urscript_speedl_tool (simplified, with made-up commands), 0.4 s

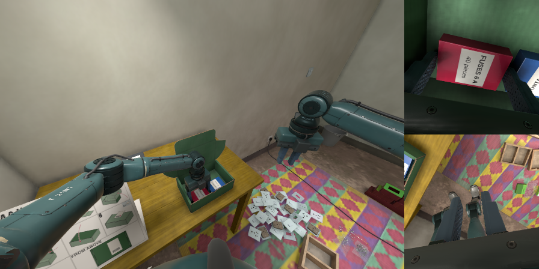R 291 347 330, 0 100 0, 98 0 -19, 26. L -13 611 367, 6 99 -10, 85 0 52, 89. Base. Camera 1420, 0 58 81, 100 0 0

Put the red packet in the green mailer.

right: speedl(in_tool([0.000, 0.000, 0.000, 0.00, 0.00, 0.00]), a=5)
right: rq_move(195)
left: speedl(in_tool([-0.002, 0.000, -0.016, 0.00, 0.00, 0.00]), a=5)
left: rq_move(24)
set_base([0.000, 0.000, 0.000])
